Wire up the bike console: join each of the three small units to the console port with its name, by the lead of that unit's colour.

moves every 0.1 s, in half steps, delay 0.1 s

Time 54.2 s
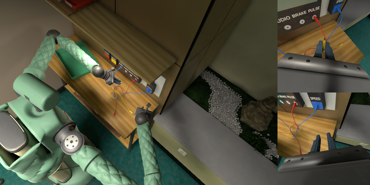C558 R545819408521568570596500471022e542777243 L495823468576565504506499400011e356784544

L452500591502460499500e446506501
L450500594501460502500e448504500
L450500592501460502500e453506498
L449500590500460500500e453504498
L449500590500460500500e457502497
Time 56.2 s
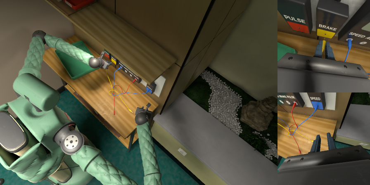C558 R545819408521568570596500471022e542777243 L473831523552565556573500432011e329788543

L513498515
L513498515
L511498513
L505496509
L501498504
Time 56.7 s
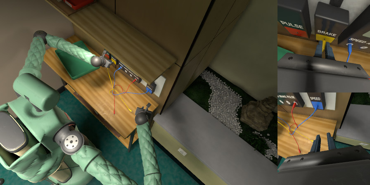C558 R545819408521568570596500471022e542777243 L476831526552565556573500432011e331788543

hold
hold
L504498507501500497500
L508498512
L511498513
L511498513501500497500
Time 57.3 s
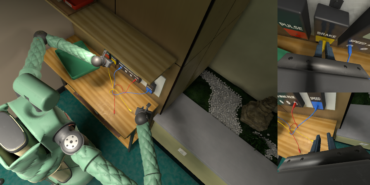C558 R545819408521568570596500471022e542777243 L477831527552565556573500432011e332789543

hold
L505498509
L499498504
L496498499502500499500
L495496497500500500500
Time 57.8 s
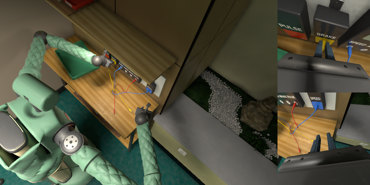C558 R545819408521568570596500471022e542777243 L477831527552565556573500432011e332789543

hold
hold
hold
hold
L495496497500502500511
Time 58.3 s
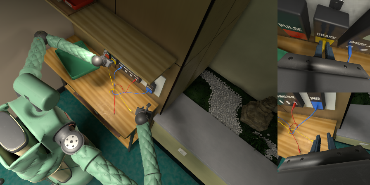C558 R545819408521568570596500471022e542777243 L477831527552565556573500432011e332789543

hold
L496496499500500500500
L498498501
L497494497
L491484492
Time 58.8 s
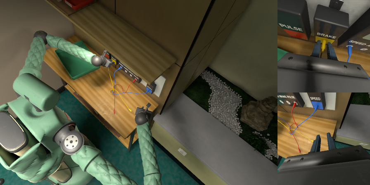C558 R545819408521568570596500471022e542777243 L477830527552565556573500432022e331789543

L488472481500502500500e501484502
L488464468500508500500
L499470450500518500500
L513484435500528500500
L524498425499534498500e519504500
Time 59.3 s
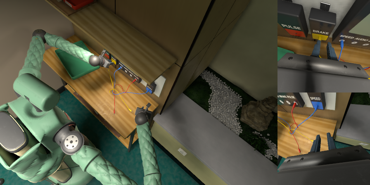C558 R545819408521568570596500471022e542777243 L476824518557565551566500425022e330785543

L530504423499538498500e520500502
L531506421500540500500
L528508417500540500500
L528506417500538500500e530506503
L528506417499540498500e530500503
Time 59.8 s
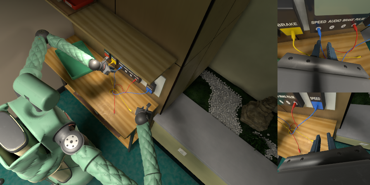C558 R545819408521568570596500471022e542776243 L485826495572565526533501406022e337786544

L529506419497540499500
L529508419498540501500
L531506421500540500500e547498502
L532510423500540500500e552496500
L534512424499540498500e556496499
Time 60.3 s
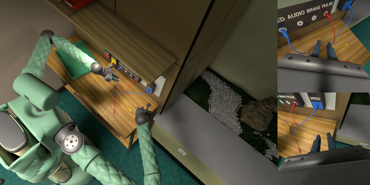C558 R545819408521568570596500471022e542776243 L493829475576565500500500400022e345786544

L535512426499540498500e562492497
L536512428500538500500e566486498
L535512426500538500500e570482496
L534514424498540501500e577476492
L533512426497540499500e575476491
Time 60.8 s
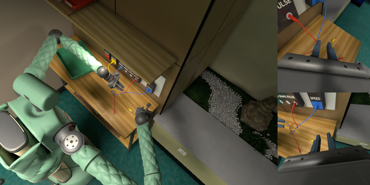C558 R545819408521568570596500471022e542776243 L503833455572565474465500406022e361783544

Re507500508 L533516426499540498500e582474486
L529520432500536500500
L522532445500532500500
L513558462500526500500
L505578482500520500500e533540491
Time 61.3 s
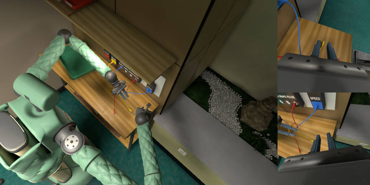C558 R545819408521568570596500471022e542776243 L511840438559564451437500423022e380777540

L497590490500516500500e525548492
L495584497500510500500e517552493
L495568497500508500500e514552491
L495544497500506500500e509534495
L497516499
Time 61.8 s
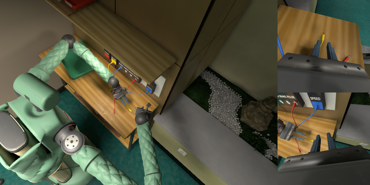C558 R545819408521568570596500471022e542776243 L512861436553564444428499431022e385789538

hold
hold
hold
hold
L506502492
L515508482499498498500
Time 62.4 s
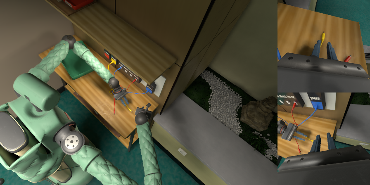C558 R545819408521568570596500471022e542776243 L512863436552564444427500431022e385790538

L526516471499496498500
L533522466500494500500
L530526469
L520526477e540522481
L509520489
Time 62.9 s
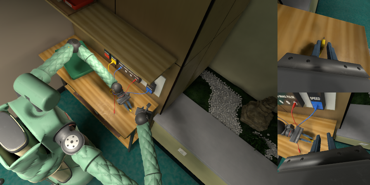C558 R545819408521568570596500471022e542776243 L519869429554564446429499429022e395795534

L504512492
hold
hold
L499498498
L499498498500498500478
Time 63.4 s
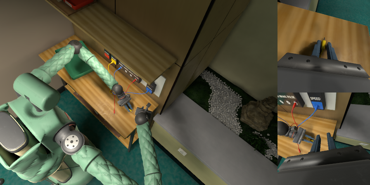C558 R545819408521568570596500471022e542776243 L521872428554564446429500429022e397798533

L497498499
hold
hold
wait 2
L497482497
L497462497500496500500
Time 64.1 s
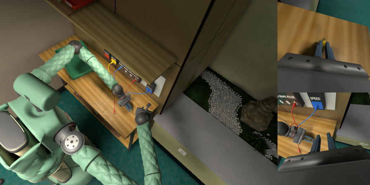C558 R545819408521568570596500471022e542776243 L521872428555564446430499428011e397798533

L495430497502492499500e499472504
L495406497502490499500e496460508
L497390497499490498500e496452508
L495388497498488501500e497456505
L496384499500486500500e497452505
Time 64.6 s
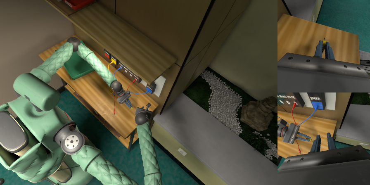C558 R545819408521568570596500471022e542776243 L520853427558564450435500424011e395790535

L496388499500486500500e497450505
L495412510500482500500e495464504
Re504502507 L493432523500474500500e487486504
L491460537499468498500e481508506
L490478547499464498500
